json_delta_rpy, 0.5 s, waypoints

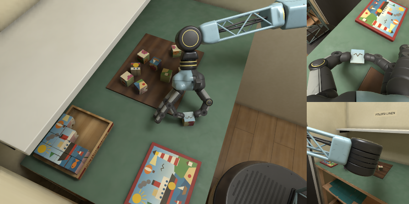R 581 67 40, -44 55 -71, 76 65 3, 33, tips 0 -30 157, 30 119 162, 0 26 160, -30 118 162. Camera 482 459 738, 29 -45 -84, -83 -56 1

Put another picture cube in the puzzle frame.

{"arm": {"position": {"x": 0.1, "y": -0.2, "z": 12.3}, "rotation": {"roll": 0.0, "pitch": 0.0, "yaw": -0.7}, "grip": 0.19, "thumb": {"thumb_x": 0.0, "thumb_y": 2.0, "thumb_z": 0.1}, "index": {"index_x": 0.0, "index_y": -8.5, "index_z": 5.3}, "middle": {"middle_x": 0.0, "middle_y": -3.2, "middle_z": -0.9}, "ring": {"ring_x": 0.0, "ring_y": -8.0, "ring_z": 5.5}}}
